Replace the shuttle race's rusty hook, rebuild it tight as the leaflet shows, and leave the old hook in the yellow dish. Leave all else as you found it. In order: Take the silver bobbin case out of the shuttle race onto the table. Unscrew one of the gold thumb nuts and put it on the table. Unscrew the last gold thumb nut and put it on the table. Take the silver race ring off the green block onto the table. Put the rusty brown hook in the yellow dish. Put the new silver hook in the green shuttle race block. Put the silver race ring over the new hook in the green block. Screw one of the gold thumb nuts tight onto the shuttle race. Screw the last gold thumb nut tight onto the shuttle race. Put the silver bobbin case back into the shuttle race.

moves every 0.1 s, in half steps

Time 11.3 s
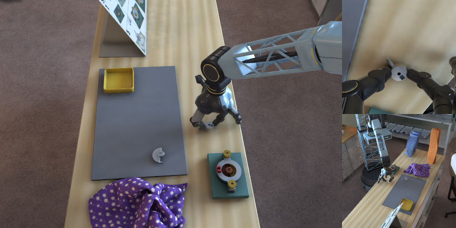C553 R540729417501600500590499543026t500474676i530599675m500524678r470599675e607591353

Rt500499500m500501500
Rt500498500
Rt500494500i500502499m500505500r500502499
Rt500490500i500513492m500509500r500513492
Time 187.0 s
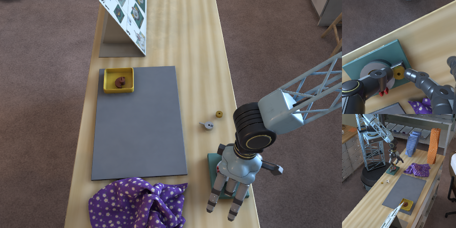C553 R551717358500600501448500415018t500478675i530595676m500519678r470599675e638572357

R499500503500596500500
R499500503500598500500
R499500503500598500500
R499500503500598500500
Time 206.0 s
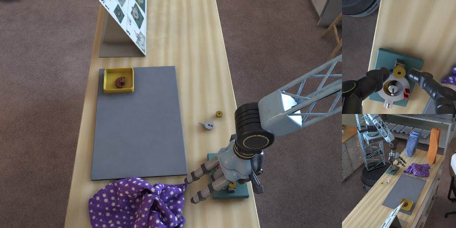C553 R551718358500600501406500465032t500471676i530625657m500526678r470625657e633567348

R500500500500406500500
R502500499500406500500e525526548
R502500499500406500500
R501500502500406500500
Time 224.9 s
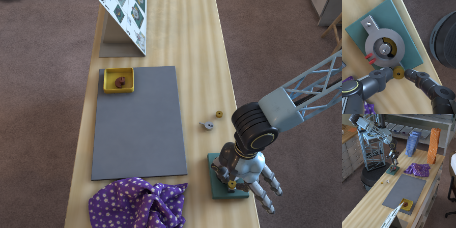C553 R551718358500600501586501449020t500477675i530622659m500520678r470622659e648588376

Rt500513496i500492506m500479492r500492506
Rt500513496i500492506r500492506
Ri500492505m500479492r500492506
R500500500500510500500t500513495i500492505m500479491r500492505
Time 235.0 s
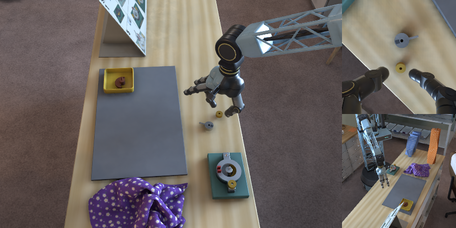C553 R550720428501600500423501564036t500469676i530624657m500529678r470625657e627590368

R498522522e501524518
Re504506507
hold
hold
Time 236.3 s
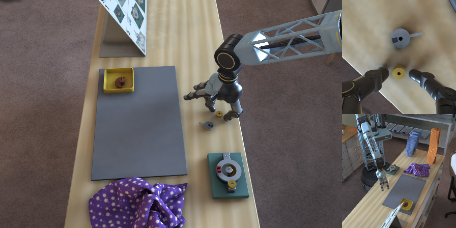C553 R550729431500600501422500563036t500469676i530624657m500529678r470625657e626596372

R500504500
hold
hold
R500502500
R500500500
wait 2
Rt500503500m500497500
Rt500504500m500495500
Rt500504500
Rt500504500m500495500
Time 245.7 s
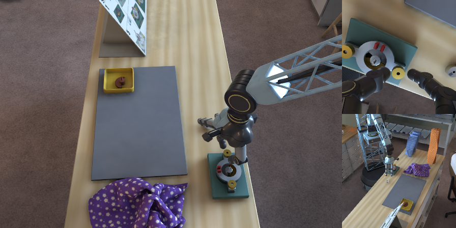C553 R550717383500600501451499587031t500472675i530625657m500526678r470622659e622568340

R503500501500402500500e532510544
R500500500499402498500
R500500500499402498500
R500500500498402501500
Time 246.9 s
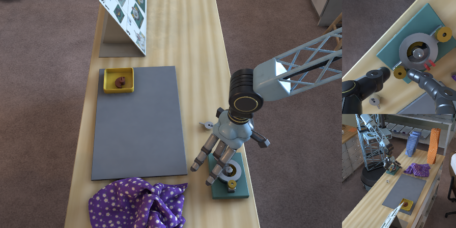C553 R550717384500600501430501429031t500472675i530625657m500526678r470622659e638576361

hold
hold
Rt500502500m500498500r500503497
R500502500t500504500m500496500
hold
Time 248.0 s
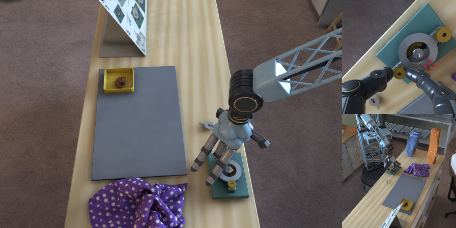C553 R550717384500600501429501429021t500478676i530625657m500522679r470621661e638576361

Rt500507497i500494505m500486495r500499501
Rt500508496i500493506m500484494r500494505
Rt500508497i500492506m500485495r500492506
Ri500492506r500491507
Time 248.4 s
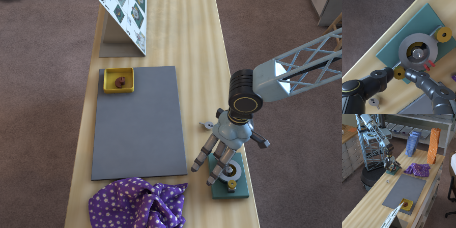C553 R550718383500600501429501429018t500479675i530618663m500520678r470617664e638576361

Ri500492506r500493505
R500498500500512500500i500492505r500492505
R500498500500534500500i500492505
R500498500500560500500i500492505r500494504
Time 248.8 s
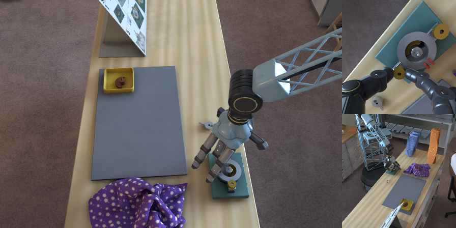C553 R550718383500600501422500438018t500479675i530608669m500520678r470607670e637575360

R500498500500580500500i500492505r500494504
R500498500500592500500i500492505r500494503
R501500502500596500500i500495503r500498501
R501500502500596500500e475486468
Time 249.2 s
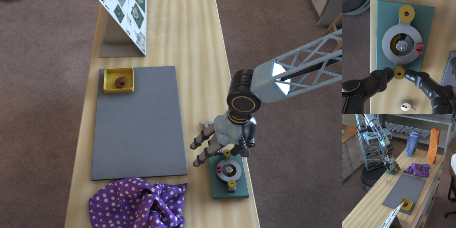C553 R550718383500600501400500500018t500479675i530600675m500520678r470601674e631571352

R501498502500596500500r500498501
R501500502500598500500
R500500500500600500500
R501500502500600500500
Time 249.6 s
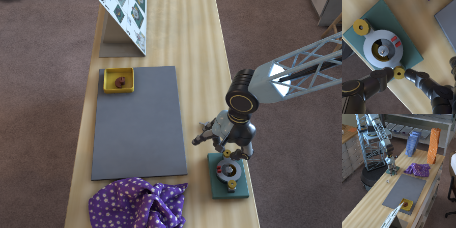C553 R550718383500600500427500568018t500479675i530599675m500520678r470599675e625569344

R501500502500600500500e473494465
R501498502502600499500
R501500502502600499500
R501500502500600500500
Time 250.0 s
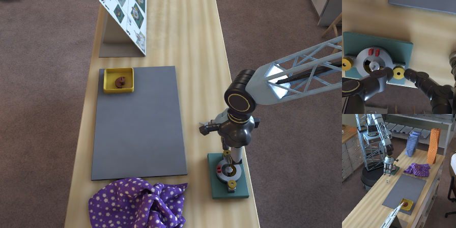C553 R550717383500600501485499599018t500478676i530599675m500519678r470599675e618568336

R503500501500600500500
R503500501500598500500e475500468
R502500499500598500500
R502500499500600500500
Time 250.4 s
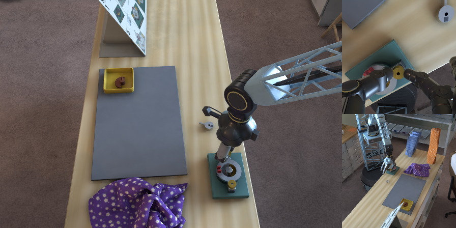C553 R550717383500600500557500582018t500477676i530599675m500519678r470599675e613567329

R500500500501600497500m500489496r500499500
R500500500501600497500
R500500500500600500500e474506466
R502500499500598500500r500497501
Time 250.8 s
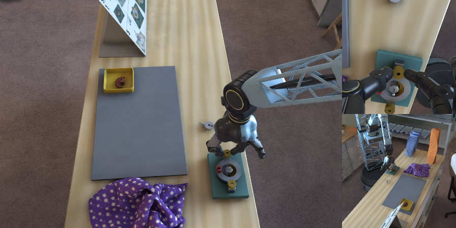C553 R550717383500600500600500510018t500477676i530599675m500519678r470598675e606568320

R501500502502598499500
R500500500502592499500
R500500500500576500500
R501500502500552500500
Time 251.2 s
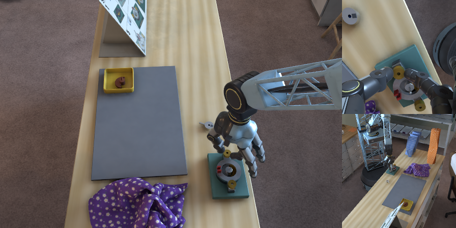C553 R550717383500600500587500451018t500478676i530599675m500519678r470595676e600570313

R501500502499524498500
hold
hold
R502500499t500506498m500492497
Rt500501500m500499500
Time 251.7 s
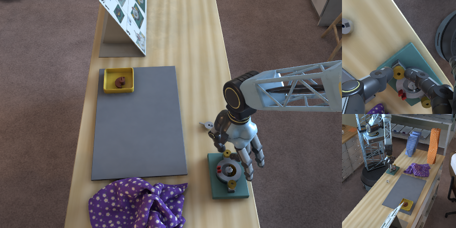C553 R550717383500600500577500436018t500478676i530599675m500519678r470595676e599571312

Rt500499500m500501500
hold
Rt500499500m500501500
Rt500499500m500501500
Rt500496500m500504500
Rt500494500i500511493m500506500r500513493
Ri500518488m500505500r500519489
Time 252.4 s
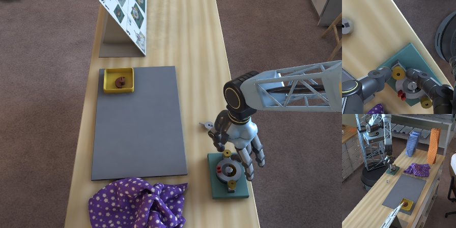C553 R550718383500600500577500437027t500473676i530601674m500524678r470597675e599571312

Rt500498500i500519487r500522486
Ri500515489r500517488
Ri500510492r500511492
R500500500500492500500r500507494
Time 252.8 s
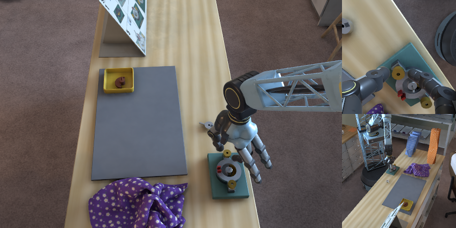C553 R550718383500600500578500437032t500471676i530621660m500527678r470620660e599571312

R500500500500470500500r500504497
R501500502501446502500i500502498
R501498502501422502500e528488533
R501498502500406500500
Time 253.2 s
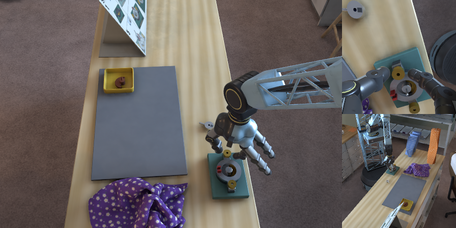C553 R551718383500600500596500471032t500471676i530624657m500527678r470625657e603569316

R500500500500402500500
R500500500500402500500
R500498500500402500500
R500498500500400500500e533494541
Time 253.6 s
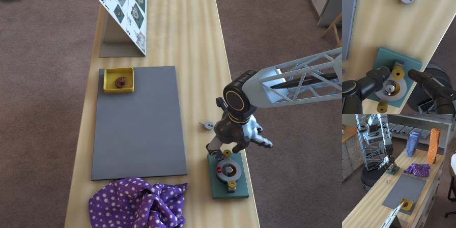C553 R550718383501600501593499536032t500471676i530625657m500527678r470624657e608568323

R500500500500400500500
R501500502498402501500
R500500500498402501500
R500500500500402500500
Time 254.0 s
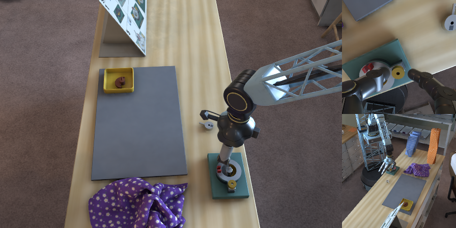C553 R550718384500600501534499594032t500471676i530625657m500527678r470624657e615567332

R500500500500402500500
R500500500498402501500
R500500500498402501500
R500500500500402500500e533508541
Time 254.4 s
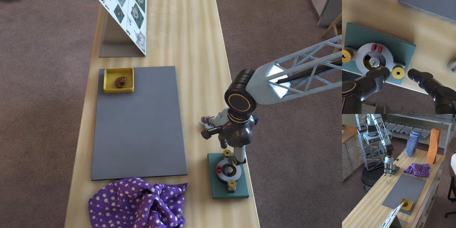C553 R550718384500600501460500592032t500471676i530625657m500527678r470624657e621568339

R500500500500402500500
R501500502500402500500
R500498500500402500500
R501500497500402500500
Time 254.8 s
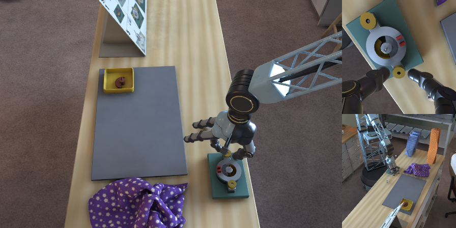C553 R550717384500600501408500539032t500471676i530625657m500527678r470624657e628570348

R502500499500402500500
R500500500499402498500
R500500500499404498500e529520543
R500502500498410501500
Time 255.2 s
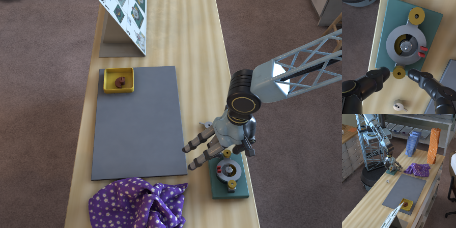C553 R550717383501600501406501466032t500471676i530625657m500527678r470624657e634573356

R501500502498426501500
R500500500500448500500
R499500498500474500500
hold
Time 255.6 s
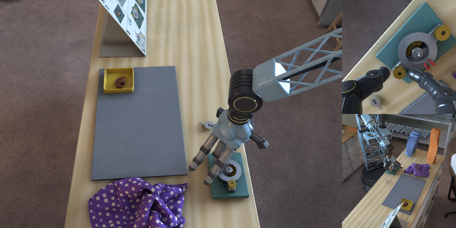C553 R550717384500600501427500431032t500471676i530625657m500527678r470624657e637576361

hold
hold
Rt500503500m500497500
Rt500506500m500494500
hold
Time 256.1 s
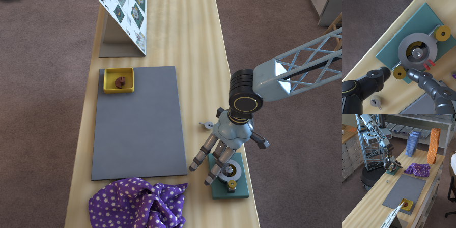C553 R550718384500600500427500431028t500473676i530625657m500525678r470624657e637576361

Rt500506500m500494500
Rt500506500m500499500
Rt500506500m500499499
Rt500502499i500500501m500494498
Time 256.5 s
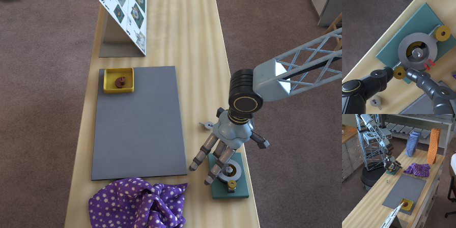C553 R550717384500600501427500432021t500479677i530625657m500523679r470624657e637576361

Rt500504498i500495504m500488496r500497502
R499500498500506500500t500506497i500493506m500486495r500493506
R500500500500528500500t500506497i500490508m500488496r500492507
R500500500500552500500i500492506r500492506
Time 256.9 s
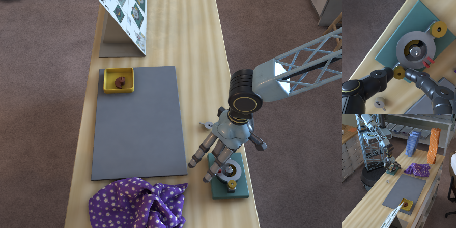C553 R550718383500600500421500438019t500478676i530615666m500521678r470619662e636575360

R500498500500574500500t500507497i500495503m500488496r500492506
R500498500500588500500t500508497i500498501m500486495r500492506
R501500502500596500500t500509497m500485495r500492505e474486466
R499498503500598500500i500503498r500492505
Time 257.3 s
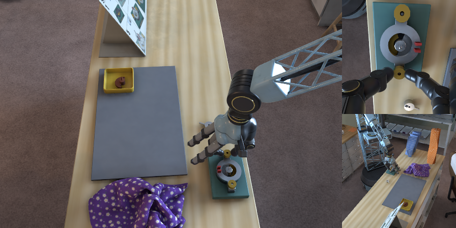C553 R550718383500600500400500507018t500478675i530604673m500520678r470608670e631572353

R501498502500600500500r500496502
R501500502502600499500i500504497m500486495r500495503
R501500502502598499500r500495503e473490465
R501498502500598500500
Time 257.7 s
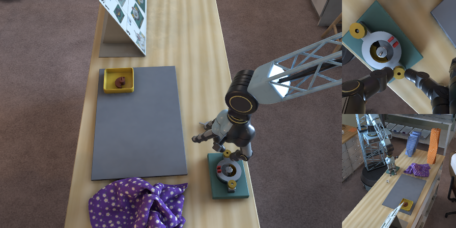C553 R550718383500600501432500573018t500478676i530602674m500520678r470602673e625569344

R501500502500600500500
R501500502500600500500
R501498502500598500500
R501500502500598500500
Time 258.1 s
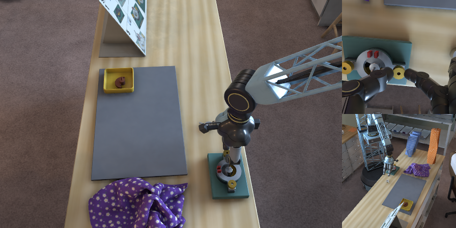C553 R550718383500600500492500600018t500478676i530602674m500519678r470601674e619568337

R501500502502600499500
R503500501502598499500
R503500501500598500500e475500468
R503500501500600500500
